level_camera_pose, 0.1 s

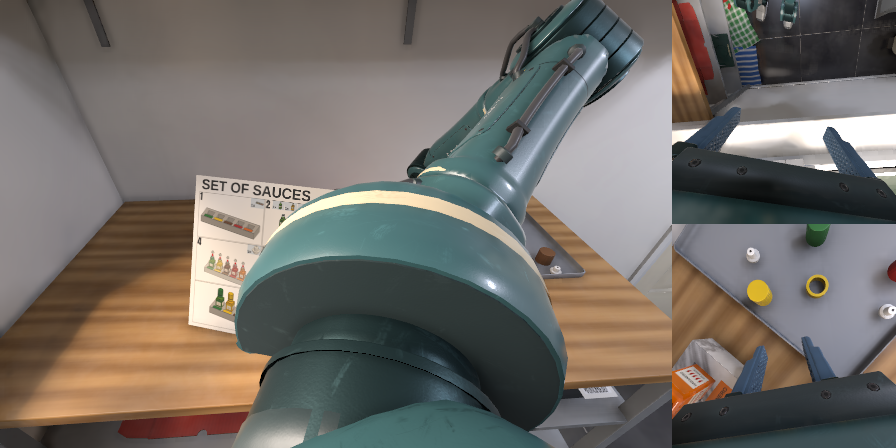R 219 461 613, 20 93 32, 82 2 -58, 47. L -463 144 -165, 0 100 0, -25 0 -97, 110. Base. Head -76 36. Camera 1398, 0 59 81, 100 0 0
R555615403520593532582502442047 L384536209500600500475500403110 B500500500 E500500

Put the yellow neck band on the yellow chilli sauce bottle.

R569619406523593528575501434047
